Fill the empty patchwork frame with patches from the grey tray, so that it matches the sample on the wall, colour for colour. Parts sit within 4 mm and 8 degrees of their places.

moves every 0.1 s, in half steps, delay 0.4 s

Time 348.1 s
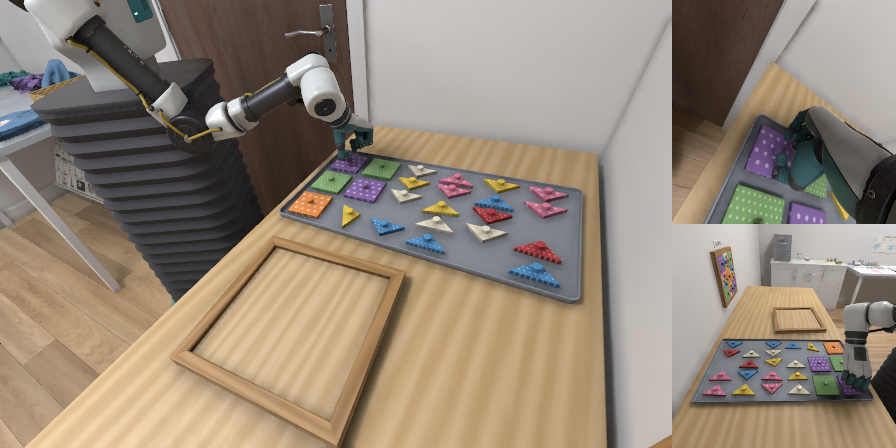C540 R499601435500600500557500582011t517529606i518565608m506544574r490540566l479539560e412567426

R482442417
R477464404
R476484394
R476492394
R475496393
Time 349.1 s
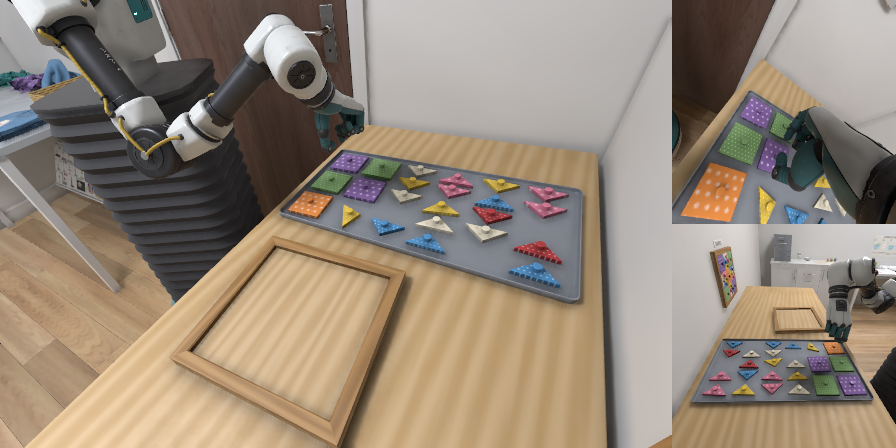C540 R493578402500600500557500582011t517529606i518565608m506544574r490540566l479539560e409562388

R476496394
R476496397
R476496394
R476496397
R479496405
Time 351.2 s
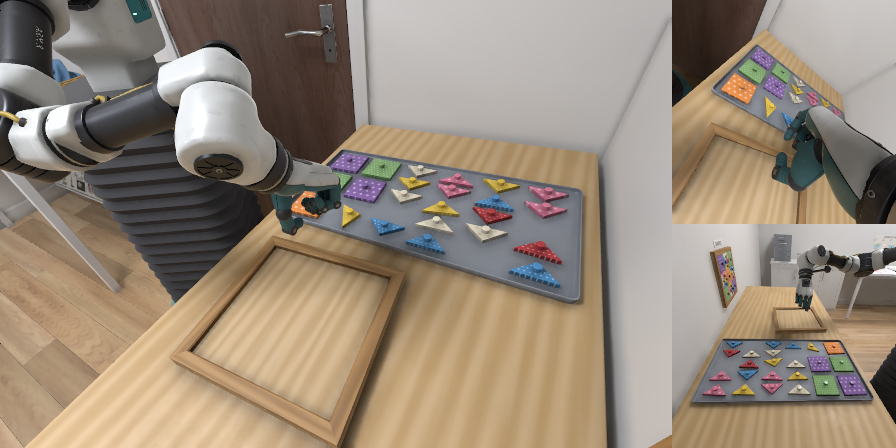C540 R481579348500600500557500582011t517529606i518565608m506544574r490540566l479539560e394535350

R523510619
R521514617
R523516619
R523518616
R523522616
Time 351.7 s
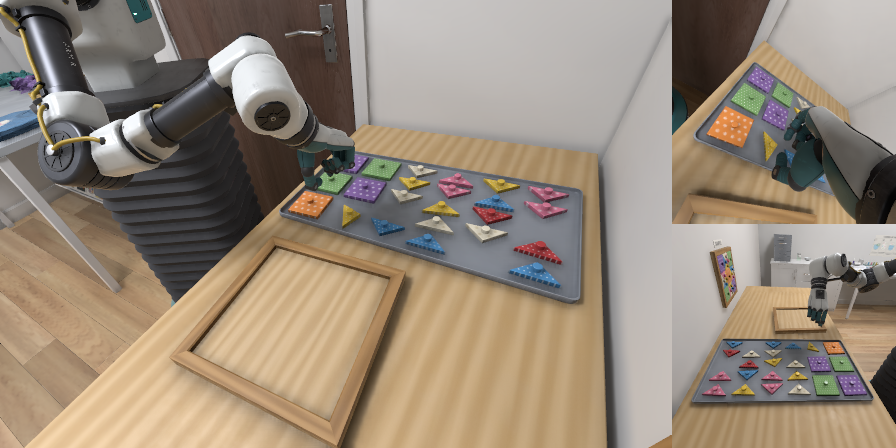C540 R488581378500600500557500582011t517529606i518565608m506544574r490540566l479539560e400551365

R523528613
R521536615
R520540610
R517546593
R514550576
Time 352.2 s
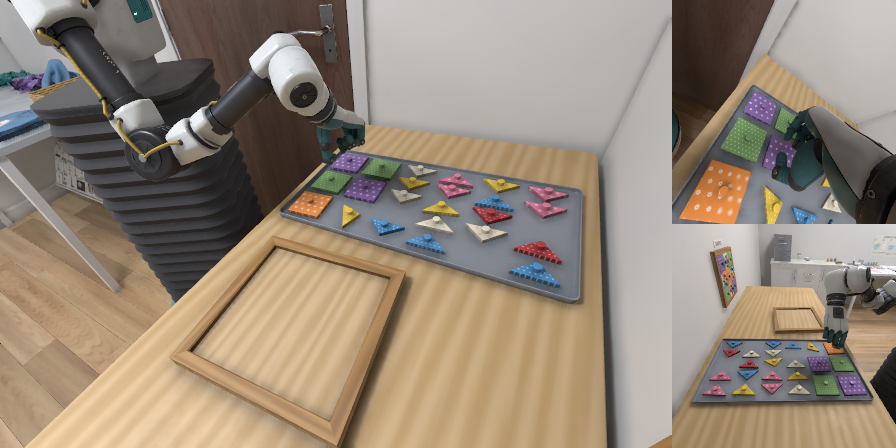C540 R494586407500600500558500582011t517529606i518565608m506544574r490540566l479539560e409565395

R507548547
R503540525
R500524511
hold
hold
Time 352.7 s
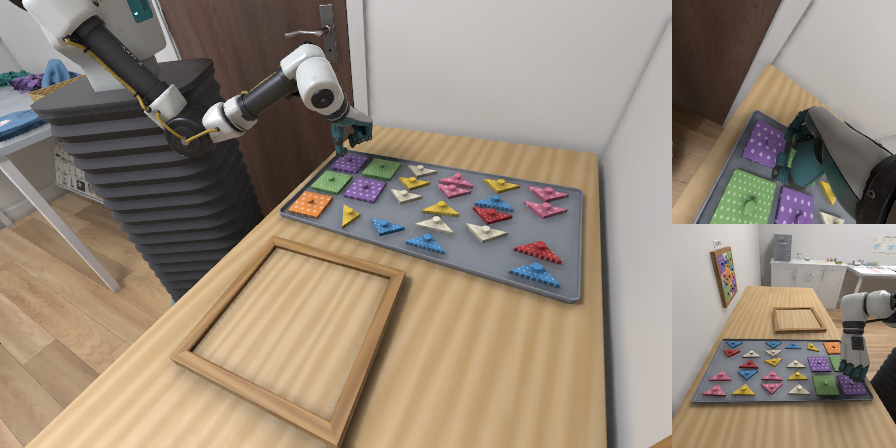C540 R499597432499600500557500582011t517529606i518565608m506544574r490540566l479539560e412567423

hold
R499494501
R499486501
R499466501
R497444500
R496430496
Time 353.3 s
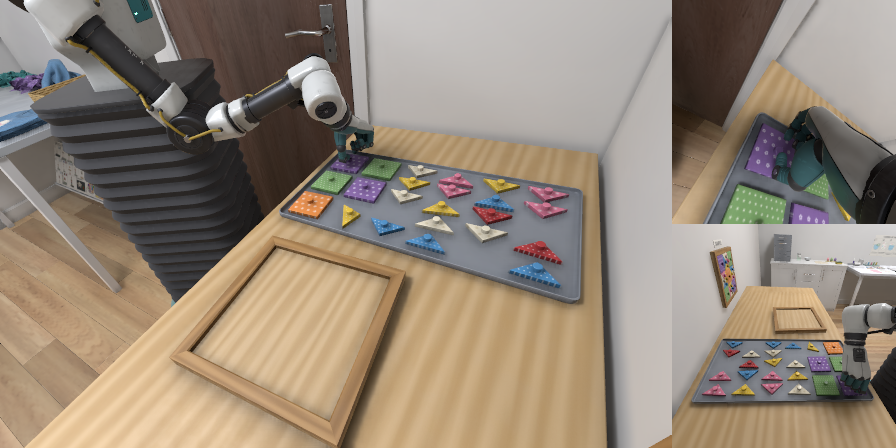C540 R500603435500600500557500582011t517529606i518565608m506544574r490540566l479539560e411567426

R494426486
R492422463
R487424439
R482442417
R477464404
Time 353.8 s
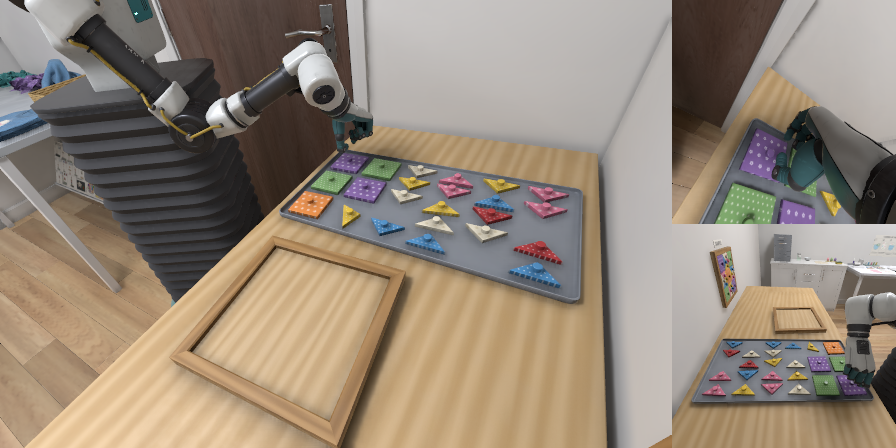C540 R499594435500600500557500582011t517529606i518565608m506544574r490540566l479539560e413566426

R475484395
R476492394
R475498393
R476496394
R476498394
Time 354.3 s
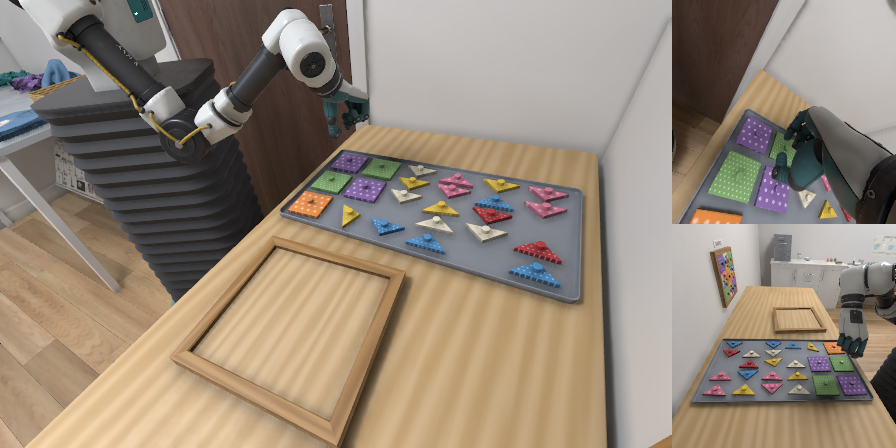C540 R496579418500600500557500582011t517529606i518565608m506544574r490540566l479539560e414565408

R476496394
R476498394
R476496394
R475496393
R475496393
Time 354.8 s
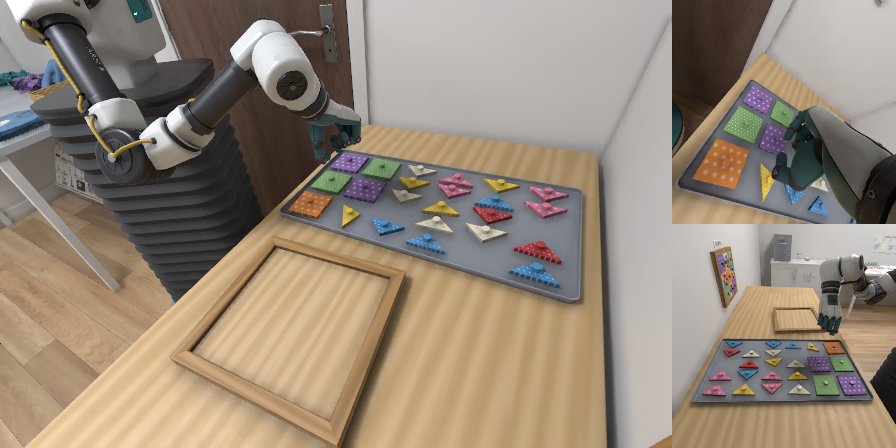C540 R490578391500600500557500582011t517529606i518565608m506544574r490540566l479539560e405557376

R476498394
R476496394
R480496407
R483496418
R486496441
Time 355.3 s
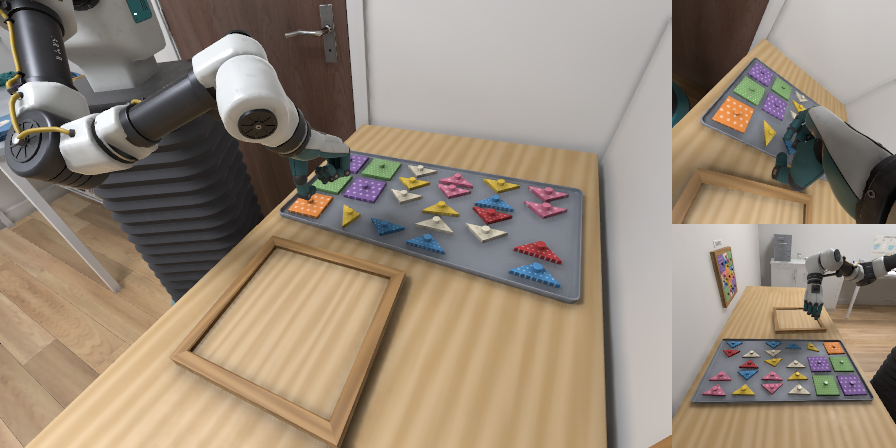C540 R484579363500600500557500582011t517529606i518565608m506544574r490540566l479539560e395542355

R487496459
R492496477
hold
hold
hold
